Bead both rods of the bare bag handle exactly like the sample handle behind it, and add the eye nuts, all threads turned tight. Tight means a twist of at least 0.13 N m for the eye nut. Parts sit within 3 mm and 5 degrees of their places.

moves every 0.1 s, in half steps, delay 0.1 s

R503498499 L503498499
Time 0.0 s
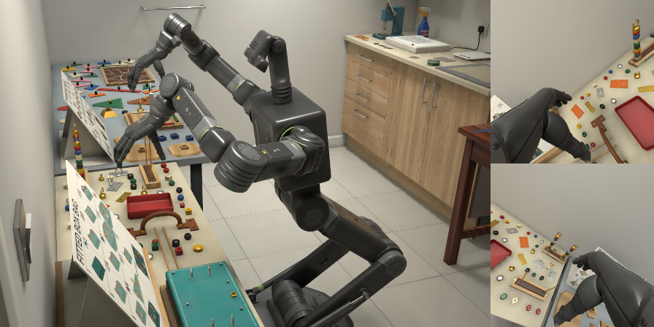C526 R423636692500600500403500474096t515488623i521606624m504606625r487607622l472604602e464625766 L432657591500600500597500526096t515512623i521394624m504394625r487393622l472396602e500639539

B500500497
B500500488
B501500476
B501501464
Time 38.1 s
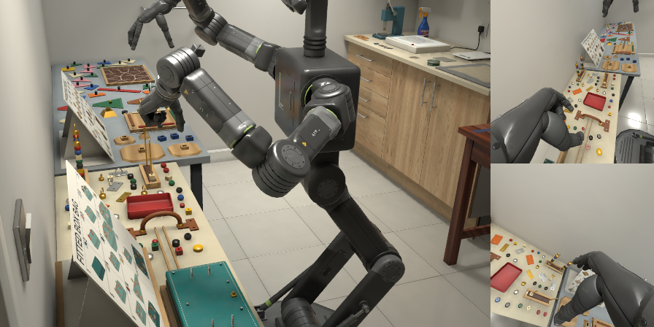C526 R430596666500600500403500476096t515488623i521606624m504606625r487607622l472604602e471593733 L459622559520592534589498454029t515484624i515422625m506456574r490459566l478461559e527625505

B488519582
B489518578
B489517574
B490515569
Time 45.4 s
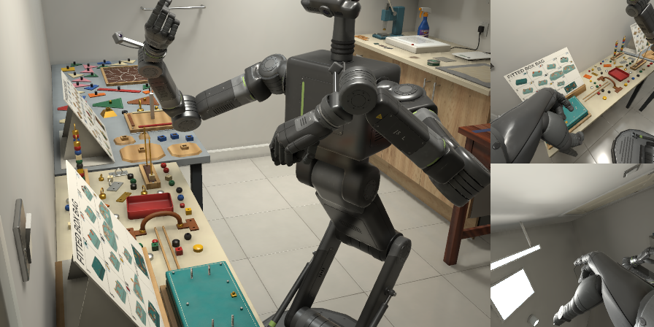C526 R451550594535406500500500400071t515488623i515605624m506543574r490540567l479539560e454650669 L527622511500592539600498506029t515484624i515422625m506456574r490459566l478461559e612625499

R373558503526456374500
R391586493528456375500
R410614485530458372500
R436636484530462372500e519494559
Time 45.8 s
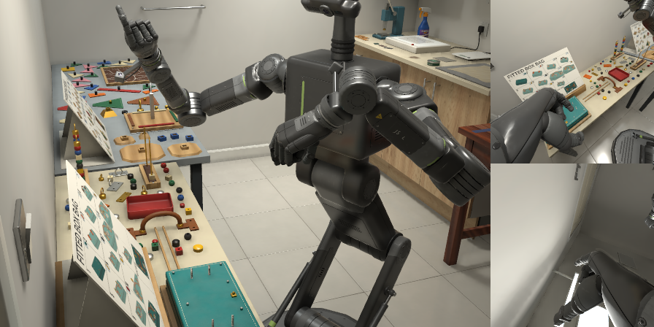C526 R423564593455413480532505406071t515488623i515605624m506543574r490540567l479539560e458651682 L527622511500592539600498506029t515484624i515422625m506456574r490459566l478461559e612625499

R459660488530468367500e521496556
R486676496533472367500e524494555
R509680517530480367500e527492557
R525674540528488371500e531498555
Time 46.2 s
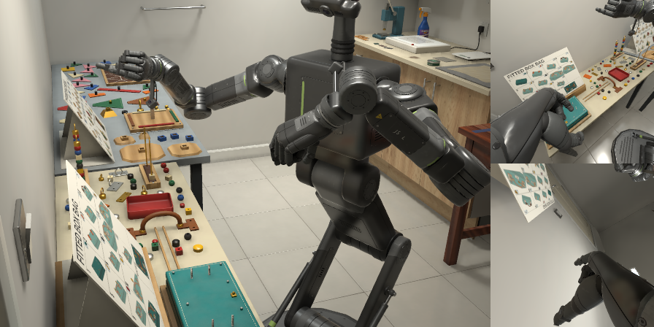C526 R415604591413496451548482414071t515488623i515605624m506543574r490540567l479539560e464649697 L527622511500592539600498506029t515484624i515422625m506456574r490459566l478461559e612625499

R528648564524500382500e534504549
R522612582517510402500e536510542
R513582590513518422500e540514539
R506566594508522433500e541516537
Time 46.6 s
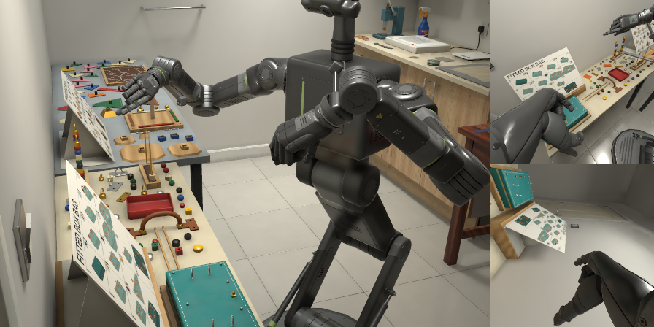C526 R420631606431558458526466410071t515488623i515605624m506543574r490540567l479539560e471652706 L527622511500592539600498506029t515484624i515422625m506456574r490459566l478461559e612625499

R502552596506524441500e540512535
R505546595505524447500e540508535
R510538596507526451500e542504536
R515534594506526453500e540500535
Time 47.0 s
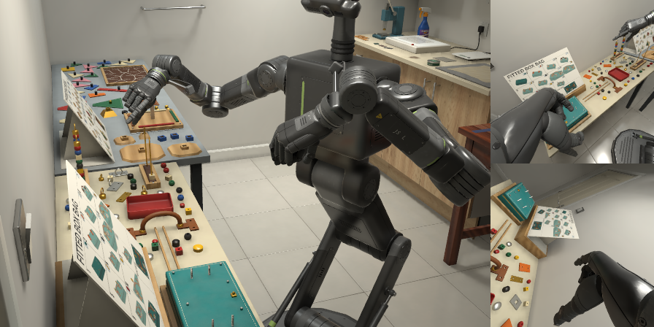C526 R422641623450580468502464407071t515488623i515605624m506543574r490540567l479539560e478654712 L527622511500592539600498506029t515484624i515422625m506456574r490459566l478461559e612625499

R517526591506526457500e540498535
R521524588507524460500e538496534
R523516585507522465500e538492531
R526512579507522467500e536490530
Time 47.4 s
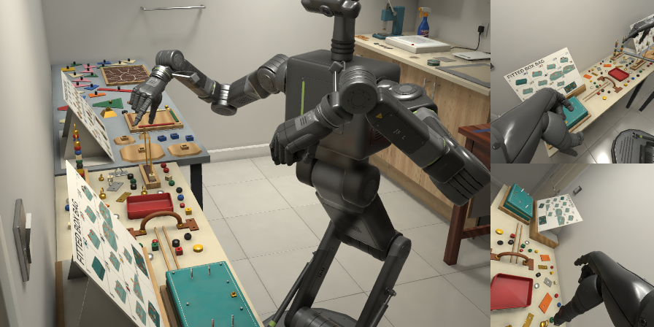C526 R427647641471593479477471407071t515488623i515605624m506543574r490540567l479539560e486654718 L527622511500592539600498506029t515484624i515422625m506456574r490459566l478461559e612625499

R528508576506522469500e533488526
R529506570507520472500e532486525
R528502564506518473500e530484524
R529498558507518476500e526482522
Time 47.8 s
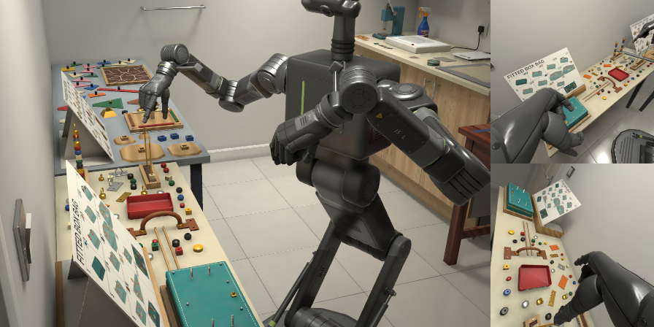C526 R433649656489598485459482411071t515488623i515605624m506543574r490540567l479539560e493652724 L527622511500592539600498506029t515484624i515422625m506456574r490459566l478461559e612625499

R527496553508516479500e523484520
R526494547507514481500e521484519
R521494540506512482500e519486515
R519494534505510487500e516486512
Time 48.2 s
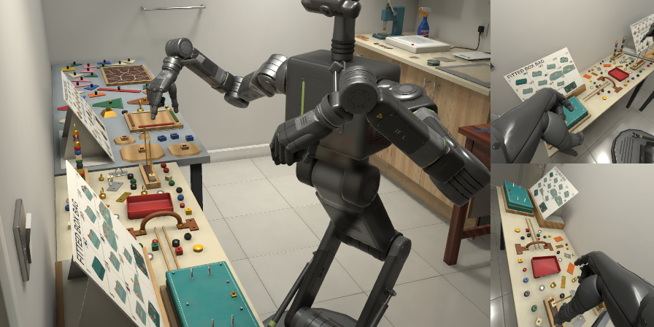C526 R439649668503599490447493416071t515488623i515605624m506543574r490540567l479539560e499649729 L528622511500592539600498506029t515484624i515422625m506456574r490459566l478461559e612625499

R519494527504508489500e515488511
R518494522505508491500e513490510
R512494516504506493500e508492507
R507496511503504495500e504494505
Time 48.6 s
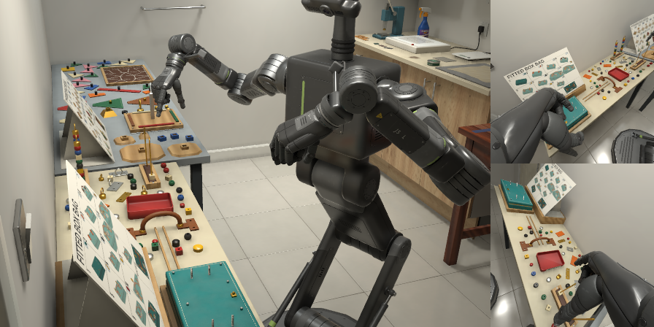C526 R443648673508599492442498418071t515488623i515605624m506543574r490540567l479539560e502647730 L528622511500592539600498506029t515484624i515422625m506456574r490459566l478461559e612625499

R504498505
R502498501
hold
hold
hold
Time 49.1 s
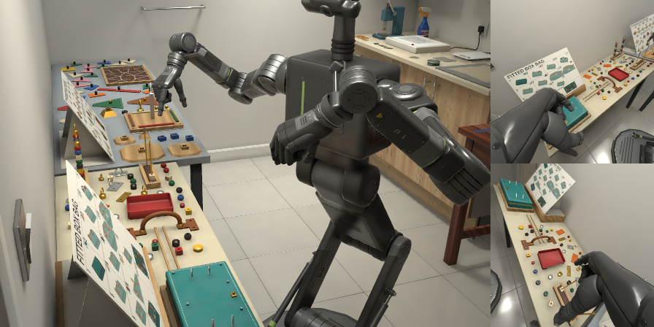C526 R443648674510599493441500419071t515488623i515605624m506543574r490540567l479539560e502647731 L528622511500592539600498506029t515484624i515422625m506456574r490459566l478461559e612625499

hold
hold
R500496496
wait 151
R499512497498508499500t500504501i500490502
R498526499497518498500t500510502i500484502
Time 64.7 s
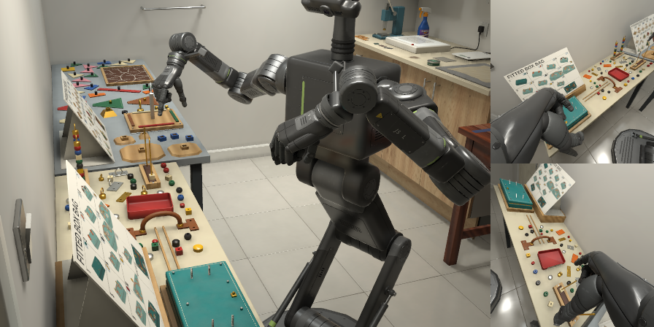C526 R443648674510599493441500419071t515488623i515605624m506543574r490540567l479539560e502647731 L528622511500592539600498506029t515484624i515422625m506456574r490459566l478461559e612625499

R500548500492532498500t500511501i500484501
R500564500490542497500t500513500i500489500
R500578500489548496500t500510500i500489500
R498582499489552496500t500511500i500490500
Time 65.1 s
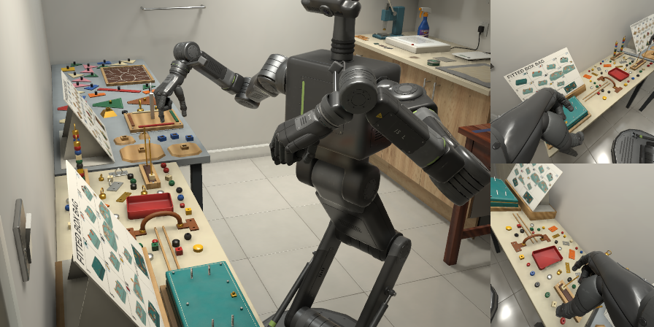C526 R443658674509598485424497435047t515502625i515586625m506543574r490540567l479539560e513654730 L528622511500592539600498506029t515484624i515422625m506456574r490459566l478461559e612625499

R500586500488554497500t500512500i500496500
R501586498488554497500t500501500i500499500
R500588500489554496500t500507500i501489499m500500499r500500498l500500499
R498586499489554496500t499500500i500498500m500501500r500500499l501500500
